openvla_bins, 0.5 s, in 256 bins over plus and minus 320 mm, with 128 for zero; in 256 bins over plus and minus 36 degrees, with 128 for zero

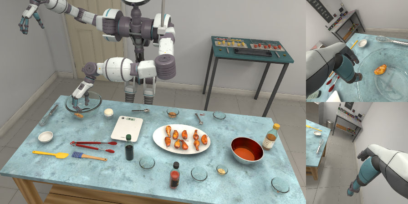R -878 -537 1664, -3 80 60, -54 49 -68, 119, tips 21 -14 152, 30 130 154, 6 130 155. L -451 23 1445, -2 78 62, 59 -50 64, 41, tips 21 -27 153, 29 -88 155, 6 -89 154. Base. Camera 1060, 3 -79 -61

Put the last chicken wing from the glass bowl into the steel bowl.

128 128 128 128 128 128 255 128 128 128 128 128 128 128 128 128 109 124 130 127 116 121 87 128 128 128 128 128 128 128 128 128 128 128 128
